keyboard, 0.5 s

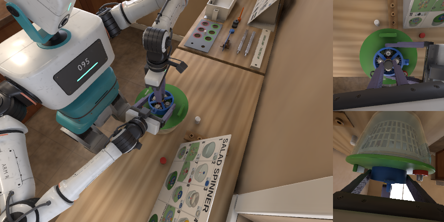R -32 592 397, 41 39 82, -90 0 45, 109. L -32 550 400, 0 100 0, -32 0 -95, 29. Base. Camera 745, -1 86 51, 100 1 0

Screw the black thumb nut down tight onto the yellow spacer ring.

R> x10 L> a1 e56 x3
